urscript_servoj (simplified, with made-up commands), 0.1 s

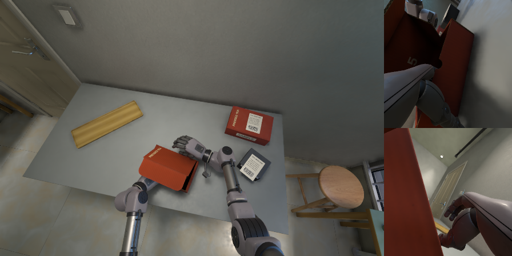R joints 16 -8 58 91 -61 -99, 509 69 111, 26 76 -59, 37 49 79, 39, tips 16 20 124, 23 74 125, 5 74 125, -13 75 122, -34 75 110. L joints -17 -4 100 32 -43 -84, 396 186 25, 44 15 -89, -52 85 -12, 96, tips 15 12 123, 26 -107 124, 5 -107 125, -16 -106 122, -40 -101 104. Torso joints 592. Base. Head 0 63. Camera 224 0 905, 45 0 -89, 0 -100 0
right: servoj([0.2740, -0.1470, 1.0145, 1.5822, -1.0661, -1.7276])
right: rq_move(150)
right: set_thumb([0.016, 0.020, 0.124])
right: set_index([0.023, 0.074, 0.125])
right: set_middle([0.005, 0.074, 0.125])
right: set_ring([-0.013, 0.075, 0.122])
right: set_little([-0.034, 0.075, 0.110])
left: servoj([-0.2965, -0.0615, 1.7450, 0.5665, -0.7519, -1.4709])
left: rq_move(0)
left: set_thumb([0.015, 0.012, 0.123])
left: set_index([0.026, -0.107, 0.124])
left: set_middle([0.005, -0.107, 0.125])
left: set_ring([-0.016, -0.106, 0.122])
left: set_little([-0.040, -0.101, 0.104])
set_torso([0.592])
set_base([0.000, 0.000, 0.0000])
set_head([-0.0013, 1.1011])

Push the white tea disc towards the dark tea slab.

right: servoj([0.2722, -0.1455, 1.0036, 1.5878, -1.0661, -1.7424])
right: rq_move(110)
right: set_thumb([0.013, 0.005, 0.124])
right: set_middle([0.005, 0.075, 0.125])
right: set_ring([-0.014, 0.074, 0.122])
left: servoj([-0.2995, -0.0754, 1.7436, 0.5525, -0.7632, -1.4835])
left: set_index([0.026, -0.105, 0.124])
left: set_little([-0.040, -0.103, 0.103])
set_base([0.000, 0.000, 0.0004])
